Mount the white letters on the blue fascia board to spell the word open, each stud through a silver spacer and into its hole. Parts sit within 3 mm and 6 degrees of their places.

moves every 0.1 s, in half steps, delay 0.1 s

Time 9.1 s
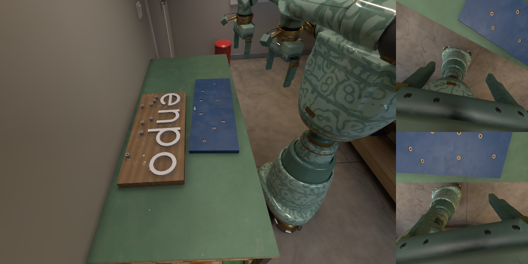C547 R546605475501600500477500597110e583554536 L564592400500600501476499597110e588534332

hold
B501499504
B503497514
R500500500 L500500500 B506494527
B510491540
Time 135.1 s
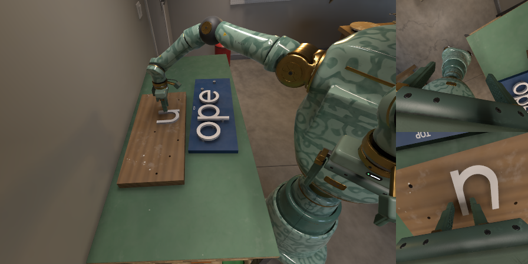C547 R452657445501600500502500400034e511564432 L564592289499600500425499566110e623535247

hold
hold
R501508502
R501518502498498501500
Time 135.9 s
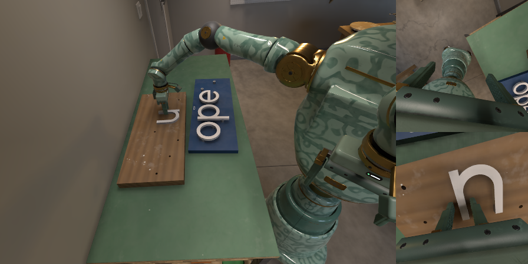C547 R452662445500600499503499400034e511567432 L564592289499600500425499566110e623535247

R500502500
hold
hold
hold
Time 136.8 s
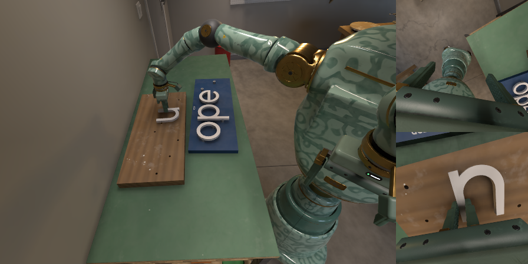C547 R452656445500600500503500400015e511561432 L564592289499600500425499566110e623535247

R508440506500510500500
R517454513500528500500
R526474523499548498500
R535488531499566498500
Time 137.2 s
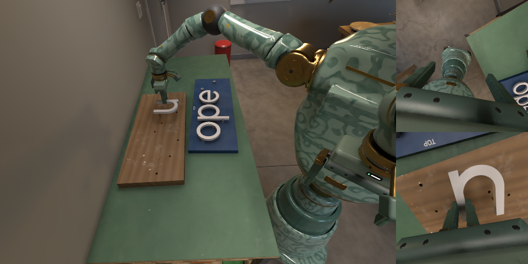C547 R454645447499600500487500401015e515551432 L564592289499600500425499566110e623534247

R540496533499576498500
R543500534499580496500
R542500537499580496500
R542500537499580498500
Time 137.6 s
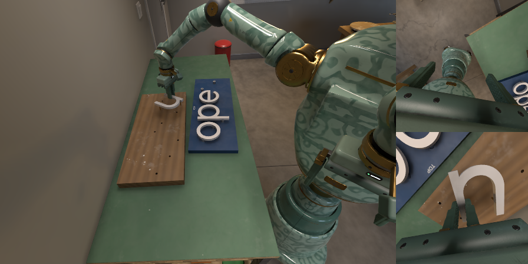C547 R463644454500600499435499424015e517546433 L564592289499600500425499566110e623534247

R543500534501580497500
R543500534501578497500
R541500535499578498500
R541500535499578498500
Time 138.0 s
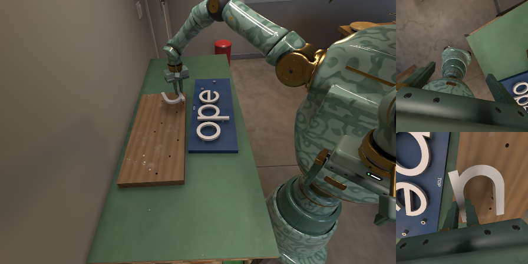C547 R472645462500600500403500474015e519543433 L564592289499600500425499566110e623534247

R542500537499578498500
R543500536499580498500
R543500536499580498500
R542500537499580498500
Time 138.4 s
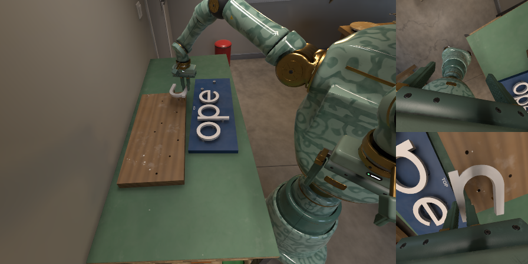C547 R481645470499600500406499534015e520541432 L564592289499600500425499566110e623534247

R541500535499578498500
R543500534499580498500e504502505
R543500536499580498500
R543500536499578498500
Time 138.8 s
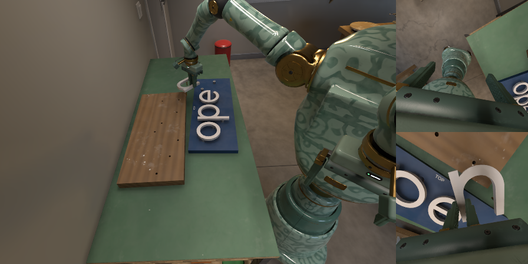C547 R490645477500600500442500581015e520542433 L564592289499600500425499566110e623535247

R541502535499576498500
R535506531499570498500
R530512526500558500500
R520516515500536500500
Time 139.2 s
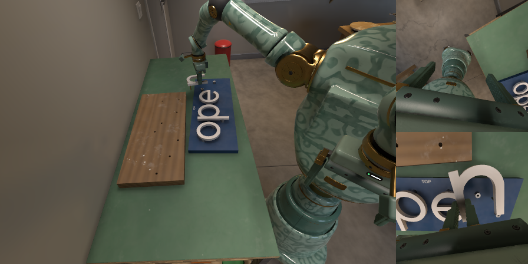C547 R498646485500600500493500600015e519545434 L564592289499600500425499566110e623535247

R509514508500516500500
R503508503
hold
R502498499502500499500
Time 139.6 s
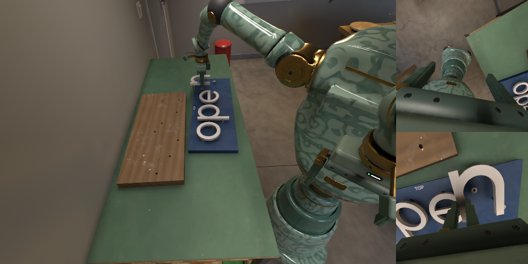C547 R500648486500600500505500600015e519547434 L564592289499600500425499566110e623535247

hold
R500498500500500500500
hold
hold
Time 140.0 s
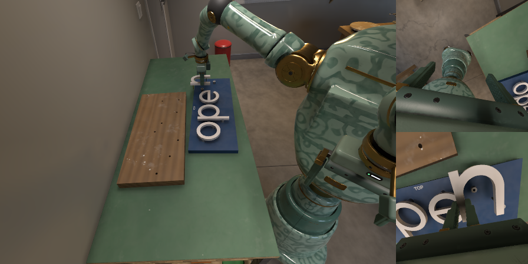C547 R500648486500600500505500600015e518547434 L564592289499600500425499566110e623535247

R518502511502500499500
R537506524
R545508529504500501500
R545508529506500498500
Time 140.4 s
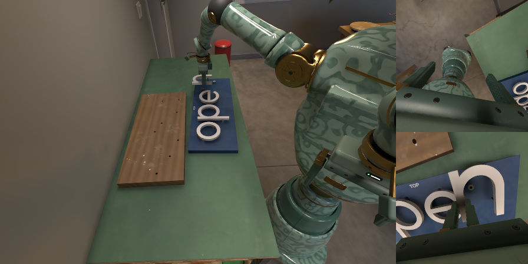C547 R505649489500600501505499600015e520548436 L564592289499600500425499566110e623535247

R538508525
R526510517504500499500
R513512508
R505512503
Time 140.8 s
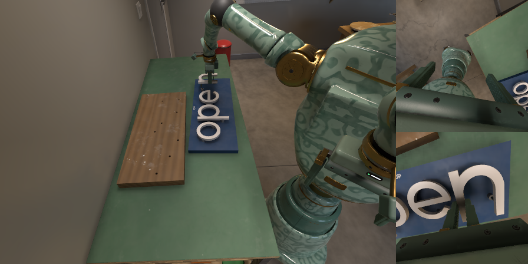C547 R512651494501600504505496600015e521550438 L564592289499600500425499566110e623535247

R501512502
R500510500
R500510500
R502510499
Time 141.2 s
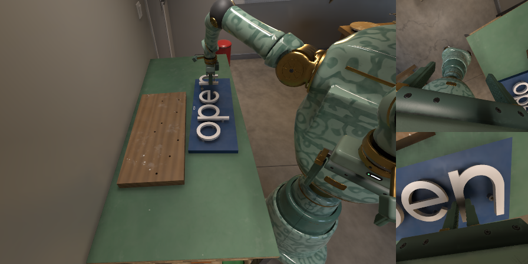C547 R512654494501600504505496600015e520552438 L564592289499600500425499566110e623535247

hold
hold
hold
R500506500
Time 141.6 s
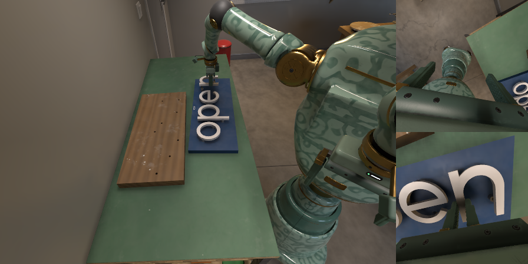C547 R512655494501600504505496600015e520553439 L564592289499600500425499566110e623535247

R500512500500498500500e505508509
R499518498
R500518500
R500516500
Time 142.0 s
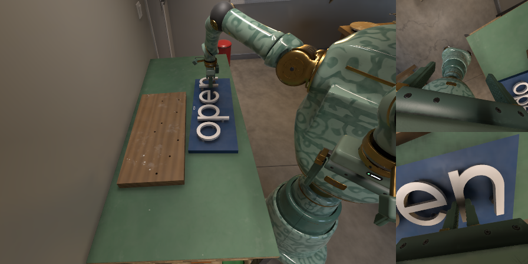C547 R512659494501600504504496600015e521555440 L564592289499600500425499566110e623534247

R499514498
R500514500
R500510500
hold
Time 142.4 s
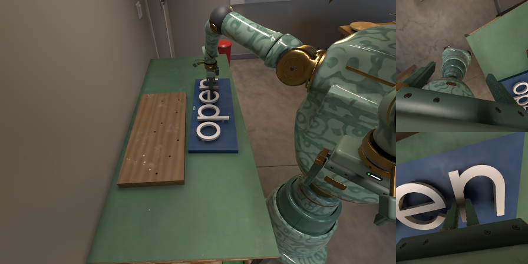C547 R513661494501600504504496600015e520557440 L564592289499600500425499566110e623534247

hold
hold
R498504501500500500512
hold
hold
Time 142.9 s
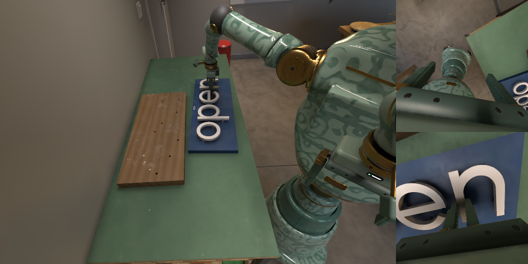C547 R512661494500600504504496600027e520557440 L564592289499600500425499566110e623535247

R500500500499500498500
R502492499
R502482499
R501466504
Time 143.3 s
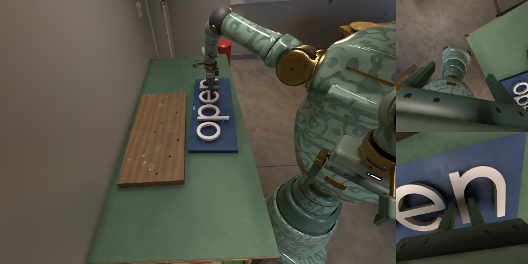C547 R512661494501600504504496600027e520556440 L564592289499600500425499566110e623534247

R502444512
R502426525500500500540
R500418538498500501540
R499414549500500500535
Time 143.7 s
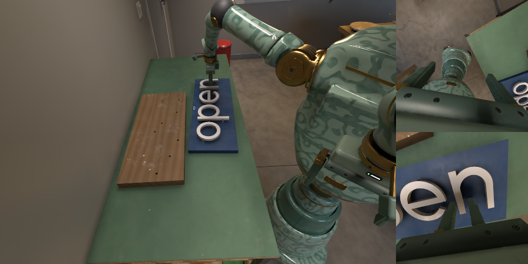C547 R512648498501600504504496600051e522549439 L564592289499600500425499566110e623534247

R498416553
R500430546
R500452532
R499474517
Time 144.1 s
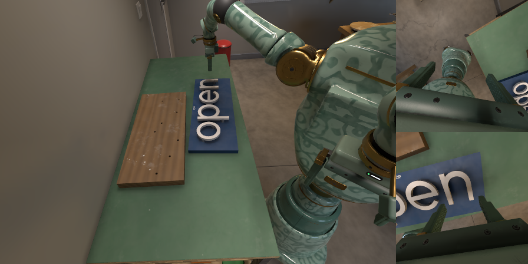C547 R512631508501600504505496600070e524549440 L564592289499600500425499566110e623534247

R500490506
hold
hold
hold
